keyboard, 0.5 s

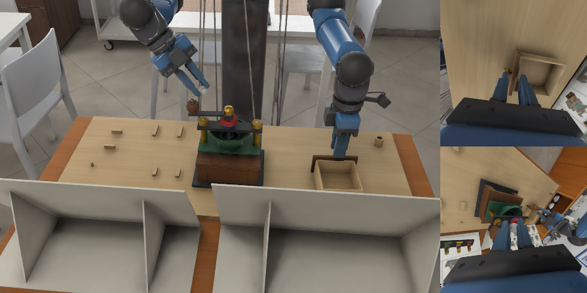R -51 557 919, 60 79 -12, 73 -48 48, 18. L 289 698 858, 0 100 0, -4 0 -100, 24. Base. Camera 787, 0 63 78, 100 0 0

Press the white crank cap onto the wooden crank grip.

R> a23 r17 s32 k19 q28 j12 x18 L> x1
